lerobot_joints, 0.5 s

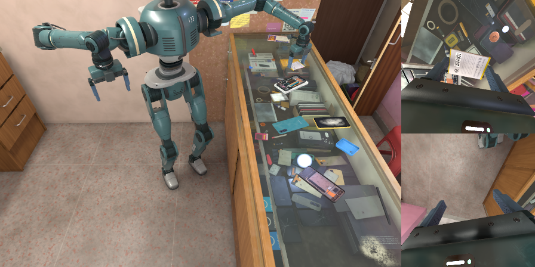R joints 31 106 -10 126 -66 99 -148, 285 -387 261, 0 0 -100, 0 100 0, 110. L joints 73 98 -89 82 94 -76 -22, 299 640 60, -2 0 -100, 11 99 0, 84. Torso joints 461. Base. Camera 1177 -512 882, -60 35 -72, 51 86 -2
{"right_j1.pos": 30.8, "right_j2.pos": 105.9, "right_j3.pos": -10.3, "right_j4.pos": 125.9, "right_j5.pos": -66.1, "right_j6.pos": 98.7, "right_j7.pos": -147.9, "right_grip.pos": 100, "left_j1.pos": 73.3, "left_j2.pos": 97.8, "left_j3.pos": -88.7, "left_j4.pos": 82.0, "left_j5.pos": 94.2, "left_j6.pos": -76.2, "left_j7.pos": -22.5, "left_grip.pos": 77, "t1.pos": 460.6, "forward.pos": 0.0, "left.pos": 0.0, "turn_left.pos": 0.0}

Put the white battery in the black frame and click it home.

{"right_j1.pos": 30.9, "right_j2.pos": 105.9, "right_j3.pos": -10.4, "right_j4.pos": 125.9, "right_j5.pos": -66.1, "right_j6.pos": 98.6, "right_j7.pos": -148.0, "right_grip.pos": 100, "left_j1.pos": 73.1, "left_j2.pos": 96.4, "left_j3.pos": -87.8, "left_j4.pos": 83.0, "left_j5.pos": 93.4, "left_j6.pos": -76.5, "left_j7.pos": -11.0, "left_grip.pos": 72, "t1.pos": 460.6, "forward.pos": 0.1, "left.pos": -0.1, "turn_left.pos": 0.0}
